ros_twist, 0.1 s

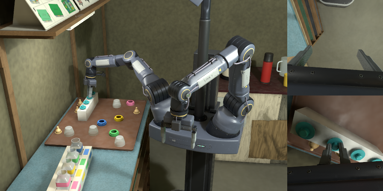R -176 -773 101, 12 -10 -99, 65 76 0, 17. L 444 15 280, 0 0 -100, 0 100 0, 110. Base. Camera 1516 304 988, -84 -34 -41, -37 93 -1

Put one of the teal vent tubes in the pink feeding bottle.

right_twist: {linear: {x: -0.001, y: 0.001, z: 0.073}, angular: {x: 0.00, y: 0.00, z: 0.00}}
right_gripper: {position: 0.015}
left_twist: {linear: {x: 0.000, y: 0.000, z: 0.000}, angular: {x: 0.00, y: 0.00, z: 0.00}}
left_gripper: {position: 0.110}
cmd_vel: {linear: {x: 0.000, y: 0.000}, angular: {z: 0.00}}
